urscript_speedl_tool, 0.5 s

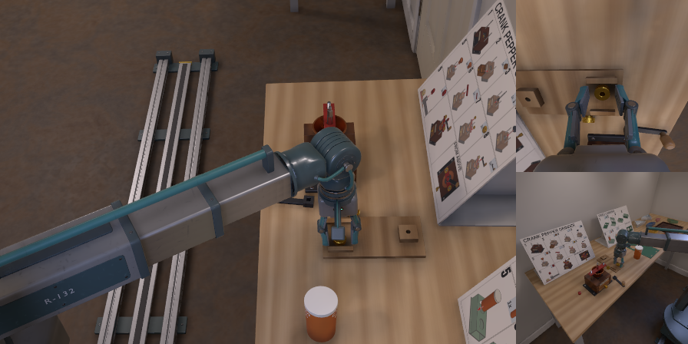R 88 1069 818, 5 100 -4, -100 5 2, 44. Camera 1096, -5 73 68, 100 7 0

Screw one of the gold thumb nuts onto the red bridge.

speedl(in_tool([0.000, 0.000, 0.001, 0.00, 0.00, 0.00]), a=5)
rq_move(228)
